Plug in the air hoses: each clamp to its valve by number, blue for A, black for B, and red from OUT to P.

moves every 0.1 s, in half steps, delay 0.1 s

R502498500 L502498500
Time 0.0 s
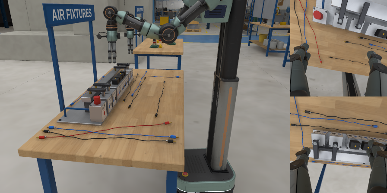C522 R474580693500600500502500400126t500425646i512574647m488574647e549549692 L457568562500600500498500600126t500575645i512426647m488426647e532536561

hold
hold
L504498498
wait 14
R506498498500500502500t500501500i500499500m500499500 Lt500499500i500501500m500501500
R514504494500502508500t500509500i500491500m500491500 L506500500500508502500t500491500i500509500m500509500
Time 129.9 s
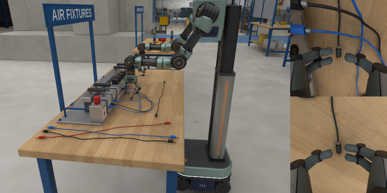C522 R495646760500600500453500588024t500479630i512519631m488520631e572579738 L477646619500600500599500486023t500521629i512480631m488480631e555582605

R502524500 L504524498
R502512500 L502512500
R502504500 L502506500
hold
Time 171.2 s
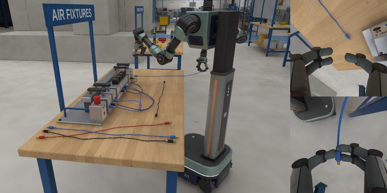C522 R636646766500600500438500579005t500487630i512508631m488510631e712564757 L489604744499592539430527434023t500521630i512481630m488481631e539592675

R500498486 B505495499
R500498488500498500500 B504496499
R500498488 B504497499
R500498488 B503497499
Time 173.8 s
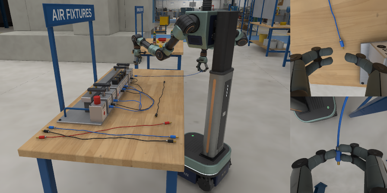C522 R636646766500600500438500579005t500487630i512508631m488510631e713569754 L485624753500599513467512406023t500521630i512481630m488481631e537585688

L492540506484470501500
L494526502490480500500
L498512500496490500500
hold
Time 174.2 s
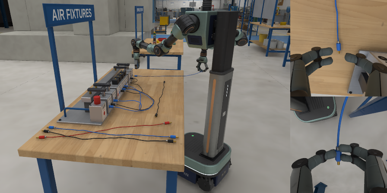C522 R636646766500600500438500579005t500487630i512508631m488510631e713569754 L483634754500600500490500401023t500521630i512481630m488481631e534579692

hold
L500510498500498500500
L500528498500494500500
L498548498500490500500
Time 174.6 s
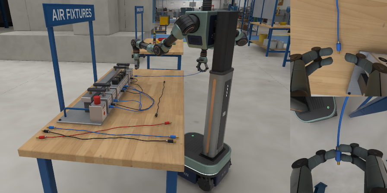C522 R636646766500600500438500579005t500487630i512508631m488510631e713569754 L483635754500600500492500400023t500521630i512481630m488481631e533579693

L498562498502488502500
L500562498502490502500
Rt500524478i500484490 L502552496
L500532498500498500500
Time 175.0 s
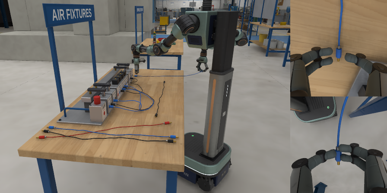C522 R636646766500600500438500579005t500487630i512508631m488510631e713569754 L483647755500600500499500400023t500521630i512481630m488481631e532578692

L500518498
hold
hold
hold
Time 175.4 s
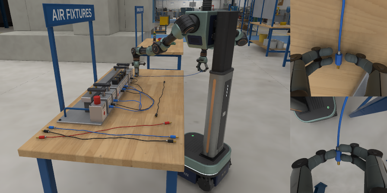C522 R636646766500600500438500579005t500487629i512508631m488510631e713569754 L483652755500600500500500400023t500521630i512481630m488481631e530576693

Lt500495500i500505500m500505500
hold
Lt500495500m500505500
Lt500497500i500505500m500505500
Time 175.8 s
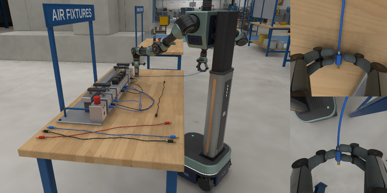C522 R636646766500600500438500579005t500488629i512508631m488510631e713569754 L483652755500600500500500400016t500517630i512484630m488484631e531576693

Lt500497500i500505500m500505500
Lt500497500m500505500
Lt500501500i500505500m500500499
Li500505500m500499499
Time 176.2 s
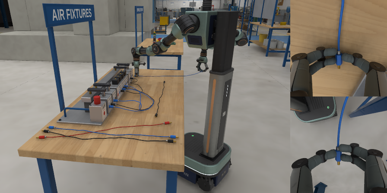C522 R636646766500600500438500579005t500488629i512508631m488510631e713569754 L483652755500600500500500400009t500515630i512489630m488488631e531576693

Li500505500
Lt500495498i500501499m500504499
hold
hold
